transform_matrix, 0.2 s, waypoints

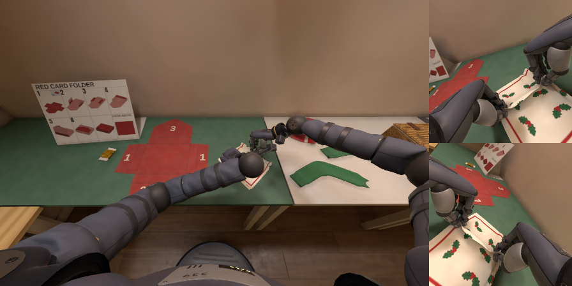R 563 -152 46, -13 14 -98, 59 81 4, 0, tips 16 34 123, 21 47 125, 4 44 124, -12 47 121, -28 49 109. L 479 -65 47, 14 -13 -98, -82 -57 -4, 0, tips 15 -36 125, 22 -49 125, 4 -50 126, -12 -47 121, -28 -49 110. Base. Camera 128 5 580, 66 4 -75, 6 -100 0
right matrix: -0.797 0.589 -0.133 0.563 0.573 0.807 0.142 -0.152 0.190 0.037 -0.981 0.046; gripper: 0.000; thumb: 0.016 0.034 0.123; index: 0.021 0.047 0.125; middle: 0.004 0.044 0.124; ring: -0.012 0.047 0.121; little: -0.028 0.049 0.109
left matrix: 0.552 -0.821 0.144 0.479 -0.811 -0.569 -0.134 -0.065 0.192 -0.043 -0.980 0.047; gripper: 0.000; thumb: 0.015 -0.036 0.125; index: 0.022 -0.049 0.125; middle: 0.004 -0.050 0.126; ring: -0.012 -0.047 0.121; little: -0.028 -0.049 0.110
base: 0.000 0.000 0.000

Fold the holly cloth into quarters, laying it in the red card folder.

right matrix: -0.798 0.588 -0.135 0.563 0.572 0.808 0.141 -0.152 0.192 0.035 -0.981 0.065; thumb: 0.016 0.047 0.119; index: 0.020 0.038 0.121; middle: 0.004 0.042 0.123; ring: -0.012 0.048 0.122; little: -0.028 0.050 0.109
left matrix: 0.552 -0.822 0.141 0.479 -0.810 -0.569 -0.143 -0.066 0.198 -0.035 -0.980 0.065; thumb: 0.017 -0.055 0.118; index: 0.019 -0.038 0.120; middle: 0.004 -0.043 0.122; little: -0.027 -0.049 0.110
